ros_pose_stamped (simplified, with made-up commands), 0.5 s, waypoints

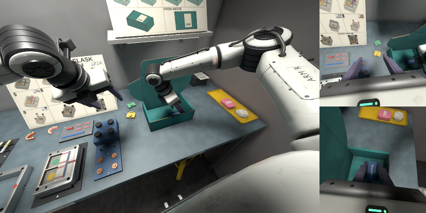R 476 -283 850, -2 -53 -85, -100 4 0, 41. L 516 34 975, 48 -21 -85, -5 -98 21, 80. Base. Head -22 44. Camera 146 -31 1253, 67 -27 -69, -38 -93 0
right_pose: {position: {x: 0.4759, y: -0.2830, z: 0.8504}, orientation: {x: 0.667, y: -0.692, z: 0.192, w: 0.197}}
right_gripper: {position: 0.0411}
left_pose: {position: {x: 0.5165, y: 0.0337, z: 0.9746}, orientation: {x: 0.962, y: 0.001, z: 0.251, w: 0.107}}
left_gripper: {position: 0.0796}
base: {forward: 0.0000, left: 0.0000, turn_left: 0.000}
head: {pan: -0.389, tilt: 0.767}

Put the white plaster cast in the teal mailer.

right_pose: {position: {x: 0.4579, y: -0.3259, z: 0.9234}, orientation: {x: 0.667, y: -0.692, z: 0.191, w: 0.197}}
right_gripper: {position: 0.0471}
left_pose: {position: {x: 0.5164, y: 0.0336, z: 0.9749}, orientation: {x: 0.962, y: 0.001, z: 0.250, w: 0.106}}
base: {forward: -0.0005, left: 0.0001, turn_left: 0.000}
